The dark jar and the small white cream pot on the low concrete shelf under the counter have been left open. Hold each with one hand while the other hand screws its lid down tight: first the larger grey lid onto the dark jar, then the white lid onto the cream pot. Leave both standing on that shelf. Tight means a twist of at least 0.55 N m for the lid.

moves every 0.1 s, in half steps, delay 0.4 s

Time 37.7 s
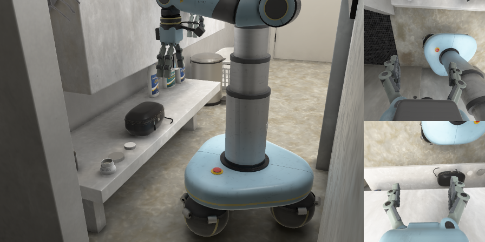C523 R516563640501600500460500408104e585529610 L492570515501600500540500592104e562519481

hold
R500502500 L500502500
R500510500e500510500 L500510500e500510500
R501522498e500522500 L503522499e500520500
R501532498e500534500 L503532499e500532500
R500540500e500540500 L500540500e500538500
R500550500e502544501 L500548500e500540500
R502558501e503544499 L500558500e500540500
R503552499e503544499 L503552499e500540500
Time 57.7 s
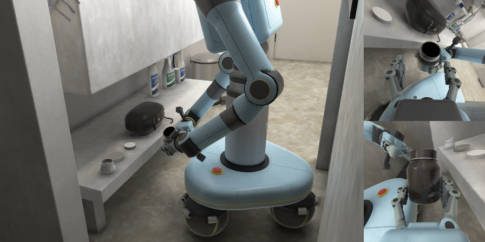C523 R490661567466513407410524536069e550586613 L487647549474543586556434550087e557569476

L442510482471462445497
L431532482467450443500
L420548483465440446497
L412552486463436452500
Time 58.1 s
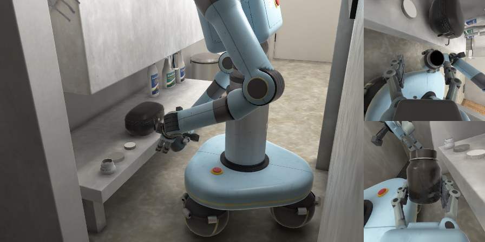C523 R490661567466513407410524536069e550586613 L480643545481563575523429566087e553568471

L408538488462432458500
L406512489460430462500
L405488491459428465497
L407472492458430472500
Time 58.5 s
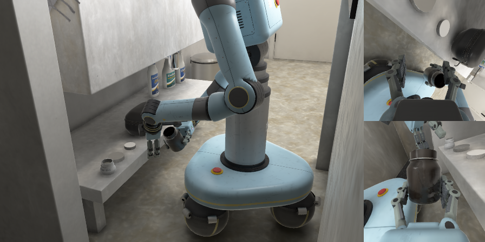C523 R490661567466513407410524536069e551586612 L463651541488587549466450580083e538579480

L418472495462438478500
L437484497468450483500
L461496499478468490500
L484500501489486495500
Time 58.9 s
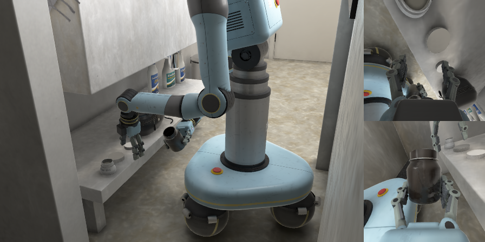C523 R490661567466513407410524536069e551586612 L443651539494598517422485560080e519587497

L497500501
hold
hold
hold
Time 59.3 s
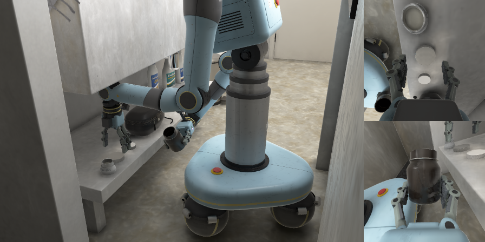C523 R490661567466513407410524536069e551586612 L434649538500600500408500540080e506587507

L500522500
L497544501
L497552501
L497542501
L500526500
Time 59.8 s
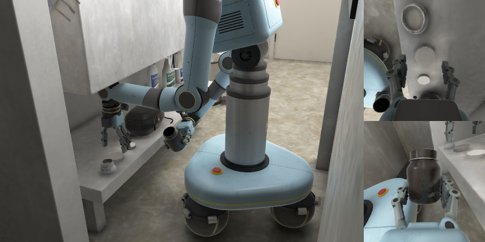C523 R490661567466513407410524536069e550586612 L434650538500600500408500540080e506587507

hold
hold
L502498501500500500466
hold
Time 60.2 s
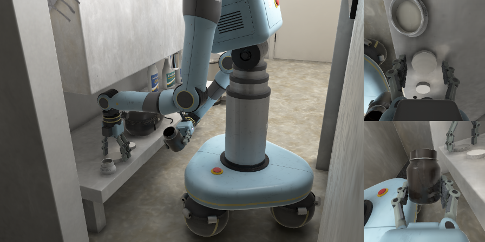C523 R490661567466513407410524536069e551586612 L433659538500600500408500540080e505587509

hold
L500500500
hold
hold
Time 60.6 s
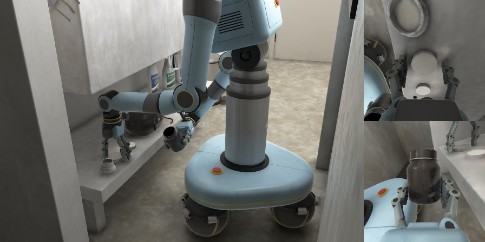C523 R490661567466513407410524536069e550586612 L434659539500600500408500540071e505587509

hold
hold
L511474505503494497500
L529452513507486494500
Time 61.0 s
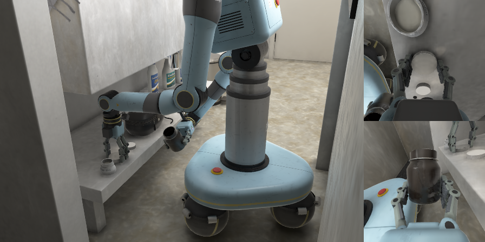C523 R490661567466513407410524536069e550586612 L434659539500600500408500540058e505587509

L561450526515472487500
L590466539520460476500
L606478547523452469500
L609480550521450464500
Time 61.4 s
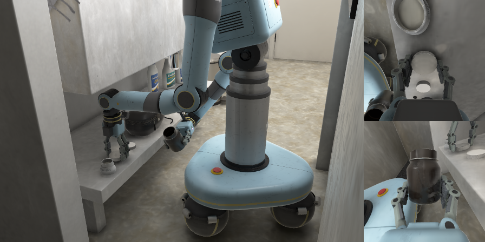C523 R490661567466513407410524536069e550586612 L436655540502600502407501536058e507587508

L610474549518452460500
L606464547515452458500
L603460543509456462500
L594464539504462467500
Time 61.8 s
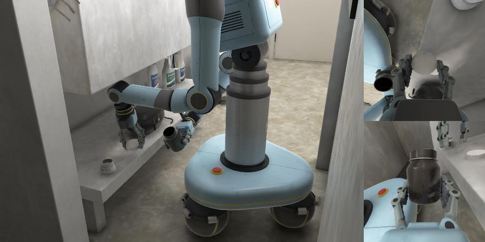C523 R490661567466513407410524536069e550586613 L456649548517597519401516506058e518587506

L574482534503474475500
L550500525501484483500
L526508514500492491500
hold
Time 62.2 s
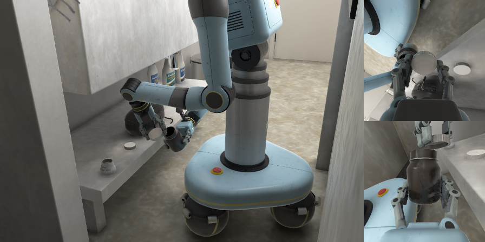C523 R490661567466513407410524536069e550586613 L476642557532589532411540479058e530586508

L502500501
hold
hold
hold
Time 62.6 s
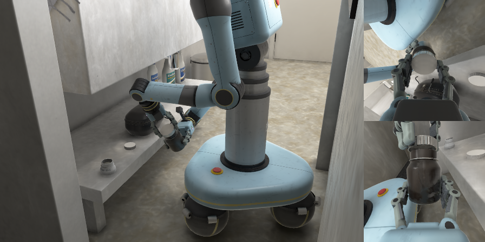C523 R490661567466513407410524536069e550586612 L483642560537586535416547472058e535585511

hold
L499498506
L499498511
L500498509
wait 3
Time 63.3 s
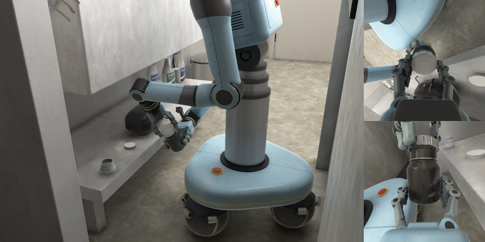C523 R490661567466513407410524536069e550586612 L483642561537586535416547472058e535585512

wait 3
L500502500
L502506501
L503510503
L506512505
L506512505
L506512505
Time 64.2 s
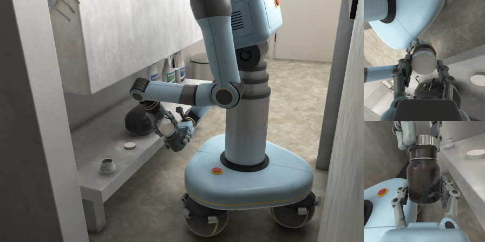C523 R490661567466513407410524536069e550586612 L483642562537586535416547472058e535585513

hold
hold
hold
L502502501514538517500
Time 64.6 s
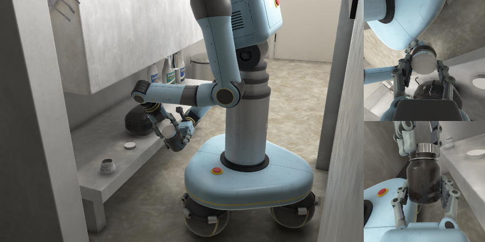C523 R491662568466513407410524536069e550586613 L484645563537586535416547472058e536585513

L502502501531576532500
L502502501539594540500
L502504501539596540500
L502502501539596540500
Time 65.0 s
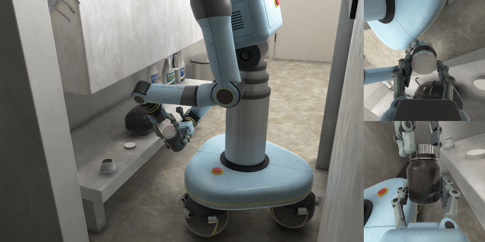C523 R491662568466513407410524536069e550586613 L484645563537586535413545481058e536585514

L502502501541596541500
L502502501541596541500
L504502502539598540500
L502502501538598542500
